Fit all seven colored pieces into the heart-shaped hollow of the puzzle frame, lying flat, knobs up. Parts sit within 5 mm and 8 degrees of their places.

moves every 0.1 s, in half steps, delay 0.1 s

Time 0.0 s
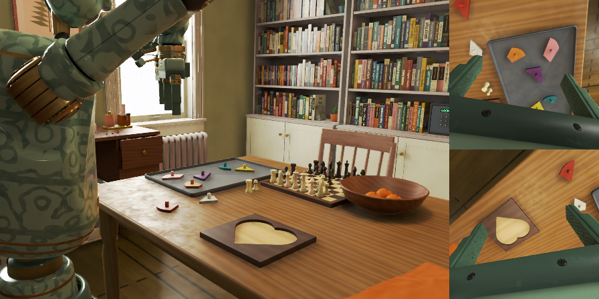C511 R467523496500600500471500596110e485460426 L449527588500600501470499595110e383486614

hold
B499497497
B497488488
R500498496 L500498496 B494476476
B491465465
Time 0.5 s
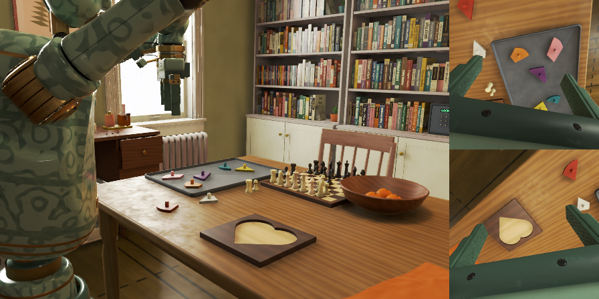C511 R468523494500600500472500596110e485460422 L451528586500600500471500596110e385486612

B489457457
B487453453
B486452451
B487454453
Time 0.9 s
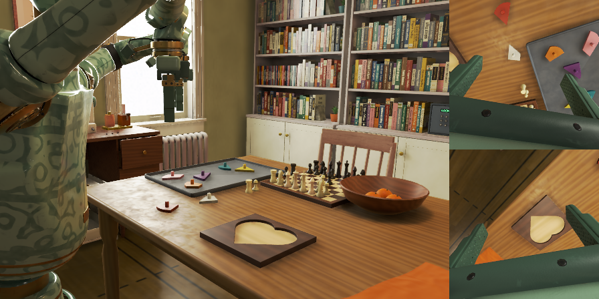C511 R470523459500600500486500599110e478460392 L466527553500600501486499599110e403486592

B489458457
B491465465
B494476476
B497488488
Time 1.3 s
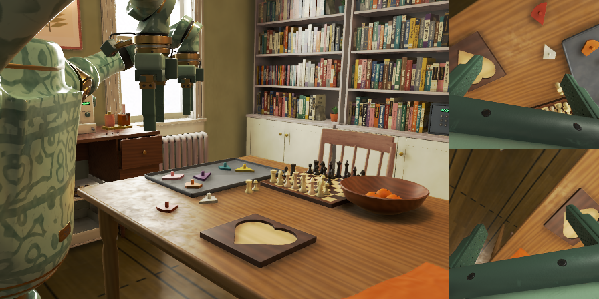C511 R467523430500600501498499600110e466460361 L475527524500600501498499600110e418486570

hold
hold
hold
hold
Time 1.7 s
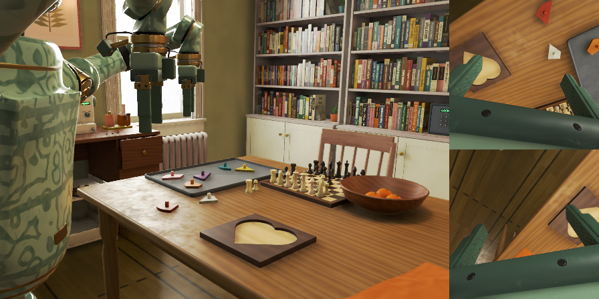C511 R467523429500600500499500600110e464460356 L476527522500600501499499600110e420486566

hold
hold
L500502502500502500460
R502500498500502500500 L503510510500508500460
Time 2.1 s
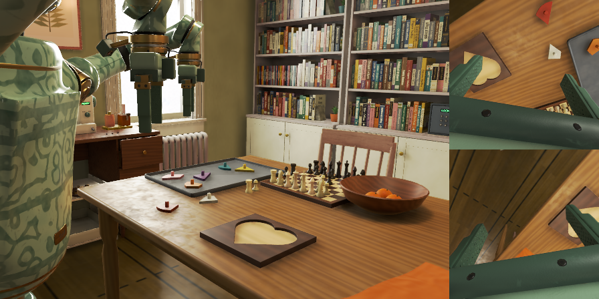C511 R467523428500600500500500600110e464460356 L476527522500600501499499600107e420486566

R505500494 L506520518498518500460e497528508
R511498489500506500500 L508526523498528500464
R517498483500508500500 L508528527500534498500
R522500474500510500500 L508528527502536498500
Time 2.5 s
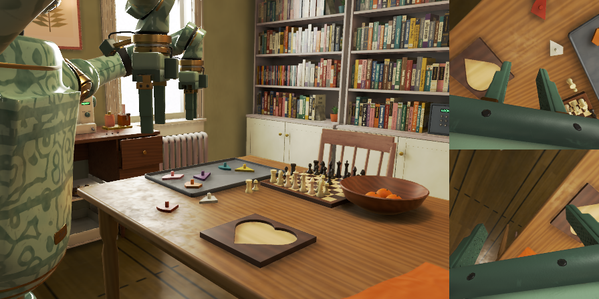C511 R469523426500600500503500600110e464461355 L478532526500600500515500599034e420491567

R527500468500514500500 L508528525502536500500
R533500463500518500500 L510528525500538500500
R536500457500520500500 L510528525500538500500
R536498453500520500500 L508528525500536498500
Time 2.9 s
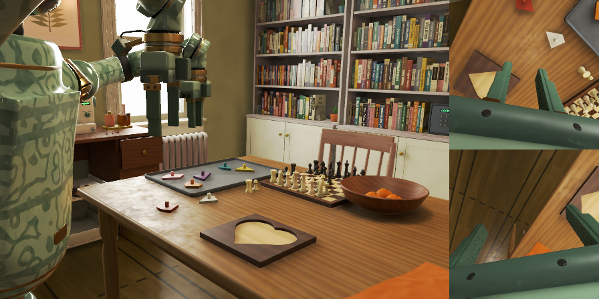C511 R475523419500600501514499599110e463462348 L480539532500600500543500590034e419495568

R534498451498518498500 L508526525500536498500
R532500449498518498500 L508526527500538500500
R532500449500520500500 L508528527502538500500
R530498447500520500500 L508528525502536498500
